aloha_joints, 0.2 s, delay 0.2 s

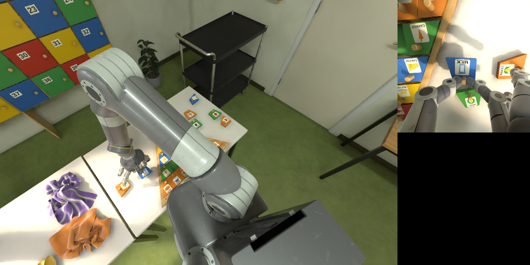R joints -29 49 7 116 -25 18 -51, 436 268 60, 1 0 -100, -16 99 0, 6, tips 0 -16 175, 30 107 170, 0 14 177, -30 107 171. Torso joints 841. Base. Camera 1 126 946, 47 -24 -85, -45 -89 0
[-0.514, 0.847, 0.121, 2.027, -0.433, 0.322, -0.882, 0.04, 0.000, -0.016, 0.175, 0.030, 0.107, 0.170, 0.000, 0.014, 0.177, -0.030, 0.107, 0.171, 0.841, 0.000, 0.000, 0.000]

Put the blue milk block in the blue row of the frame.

[-0.303, 0.755, 0.177, 2.111, -0.483, 0.349, -1.050, 0.00, 0.000, 0.004, 0.166, 0.030, 0.099, 0.175, 0.000, -0.017, 0.161, -0.030, 0.109, 0.170, 0.841, 0.000, 0.000, 0.000]
